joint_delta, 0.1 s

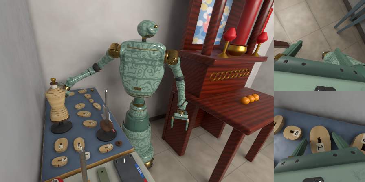R joints -29 42 33 69 98 -33 -38, 266 -699 818, 68 -23 -70, -33 -94 0, 85. L joints -42 22 12 106 41 -39 2, 204 398 733, 50 0 -87, 1 -100 0, 110. Torso joints 406. Base. Camera 1217 167 1485, -90 -14 -42, -19 98 8

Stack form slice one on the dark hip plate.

R498500499502494504507500 L500500500500499500500500 B500500500
